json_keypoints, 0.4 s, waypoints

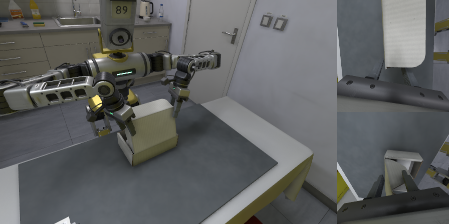R 396 -111 938, 5 28 -96, -94 -31 -14, 49. L 381 108 938, 12 -29 -95, -95 24 -20, 49. Base. Camera 890 -298 1412, -64 48 -59, 55 83 8
{"right": {"points": [389.5, -144.0, 1052.8, 428.2, -100.1, 942.5, 363.2, -121.2, 932.9]}, "left": {"points": [366.6, 142.2, 1051.5, 348.6, 115.8, 930.8, 414.3, 99.3, 944.3]}, "base": [0.0, 0.0, 0.000]}

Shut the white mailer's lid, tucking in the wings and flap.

{"right": {"points": [379.8, -142.7, 1049.4, 419.4, -99.5, 939.2, 354.2, -119.3, 929.5]}, "left": {"points": [367.2, 141.3, 1049.0, 345.5, 115.4, 928.8, 411.5, 98.9, 940.3]}, "base": [-0.1, 0.0, 0.000]}
